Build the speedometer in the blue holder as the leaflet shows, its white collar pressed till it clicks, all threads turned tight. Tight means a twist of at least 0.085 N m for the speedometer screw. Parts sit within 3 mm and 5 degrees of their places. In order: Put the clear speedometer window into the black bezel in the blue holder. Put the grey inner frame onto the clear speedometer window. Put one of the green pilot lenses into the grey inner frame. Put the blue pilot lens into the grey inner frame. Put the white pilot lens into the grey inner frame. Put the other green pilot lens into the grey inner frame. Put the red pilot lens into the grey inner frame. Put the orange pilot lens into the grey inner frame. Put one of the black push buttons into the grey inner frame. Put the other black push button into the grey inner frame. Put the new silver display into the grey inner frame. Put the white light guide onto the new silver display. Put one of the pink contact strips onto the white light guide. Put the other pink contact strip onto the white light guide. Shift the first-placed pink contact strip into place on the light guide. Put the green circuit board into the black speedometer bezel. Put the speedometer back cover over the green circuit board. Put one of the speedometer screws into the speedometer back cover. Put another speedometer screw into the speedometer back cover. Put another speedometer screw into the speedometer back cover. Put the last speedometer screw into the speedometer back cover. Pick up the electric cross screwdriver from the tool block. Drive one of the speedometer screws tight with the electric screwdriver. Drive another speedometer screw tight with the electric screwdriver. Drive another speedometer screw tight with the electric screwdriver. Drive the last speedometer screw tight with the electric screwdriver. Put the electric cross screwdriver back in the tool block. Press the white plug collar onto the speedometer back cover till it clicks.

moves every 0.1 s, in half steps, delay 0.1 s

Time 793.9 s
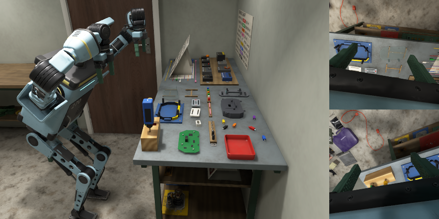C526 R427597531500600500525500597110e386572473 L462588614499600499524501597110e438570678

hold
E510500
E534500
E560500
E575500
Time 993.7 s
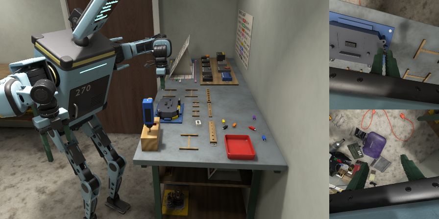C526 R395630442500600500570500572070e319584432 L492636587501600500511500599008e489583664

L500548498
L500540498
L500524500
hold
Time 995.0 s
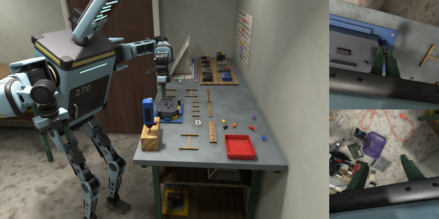C526 R395630442500600500570500572070e319584432 L492646587498600499511501599008e489586664

L500508500
L500508500
L500510500
L500508500
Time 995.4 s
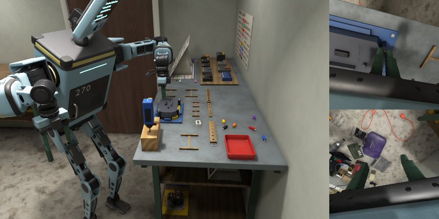C526 R395630442500600500570500572070e319584432 L492648587498600499511501599008e489586664

hold
hold
L500500500
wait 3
L500500500500500500510
L500500500500500500509
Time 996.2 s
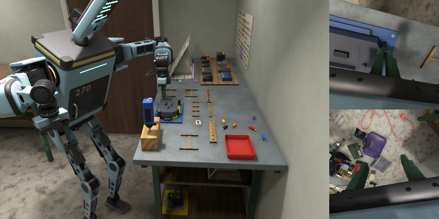C526 R395630442500600500570500572070e319584432 L492648587499600499511501599008e489586664

hold
hold
L500492500
L500470500
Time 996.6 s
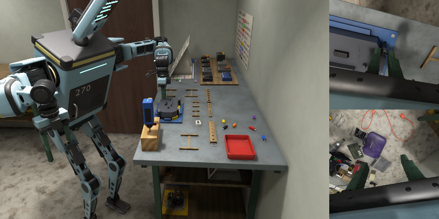C526 R395630442500600500570500572070e319584432 L492648587498600499511501599017e489586664

L500442498
L500416494
L497402488502500500540
L497396486502498500540
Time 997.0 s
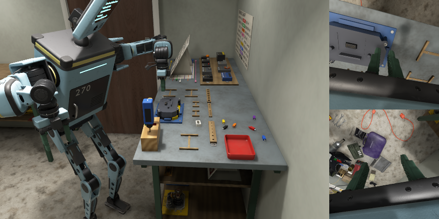C526 R395630442500600500570500572070e319584432 L492634586499600499511502599020e489584664

L497394484500498500535e517462475
Re500496498 L497394482e516456469
L496396474e518452461
L496404462502498500500
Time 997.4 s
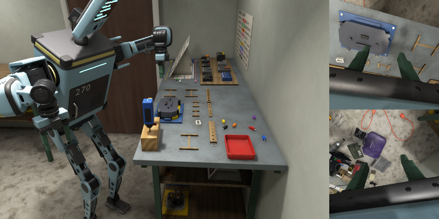C526 R395630442500600500570500572070e319583432 L492611582499600499510501599062e492576659

L493412448
L490426428
L487446413
L486468401500498500500e518454401
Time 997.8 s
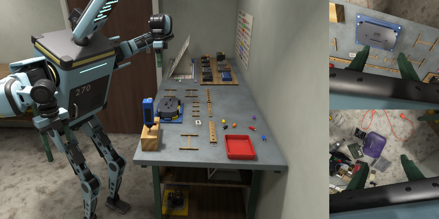C526 R395630442500600500570500572070e319583432 L490593569499600499510501600062e498565644

L486486397
L486494395
L484500395
L483502393e496480398
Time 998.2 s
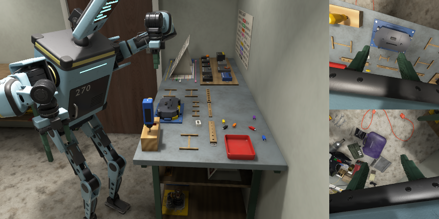C526 R395630442500600500570500572070e319584432 L487590547499600500509500600062e501558622

L485502393498498498500
L485500393
L486502395
L486504395500500500500
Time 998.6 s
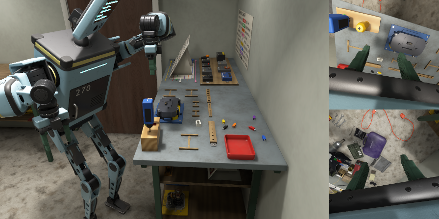C526 R395630442500600500570500572070e319584432 L483590524500600500508500600062e499554600

L486508395500498500500
L484518395e460502406
L486532401e459508412
L488546409
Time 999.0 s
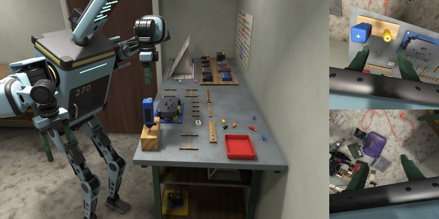C526 R395630442500600500570500572070e319584432 L479594498499600500507500600062e489554573

L491554424
L495550448498498498500
L498536472
L501518490
